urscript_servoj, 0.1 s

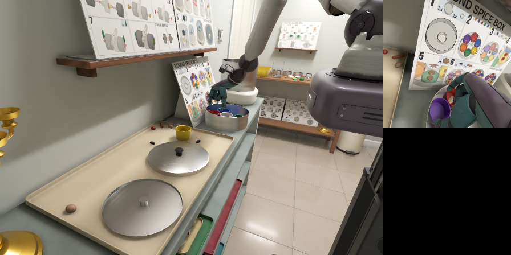R joints 44 55 3 104 -42 -19 34, 493 -288 102, 8 14 -99, 87 -50 0, 45, tips 15 6 124, 15 87 125, 7 44 74, -10 40 65, -21 39 59. Torso joints 864. Base. Camera 199 620 400, 38 -84 -40, -90 -43 4
servoj([0.7660, 0.9586, 0.0578, 1.8164, -0.7262, -0.3241, 0.5958])
rq_move(136)
set_thumb([0.015, 0.006, 0.124])
set_index([0.015, 0.087, 0.125])
set_middle([0.007, 0.044, 0.074])
set_ring([-0.010, 0.040, 0.065])
set_little([-0.021, 0.039, 0.059])
set_torso([0.864])
set_base([0.000, 0.000, 0.0000])

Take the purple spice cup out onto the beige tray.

servoj([0.6857, 1.0310, -0.0199, 1.7873, -0.6244, -0.3730, 0.5529])
rq_move(145)
set_thumb([0.015, 0.007, 0.124])
set_index([0.015, 0.086, 0.125])
set_middle([0.006, 0.044, 0.074])
set_ring([-0.010, 0.040, 0.066])
set_little([-0.021, 0.039, 0.060])
set_base([0.000, 0.000, 0.0001])
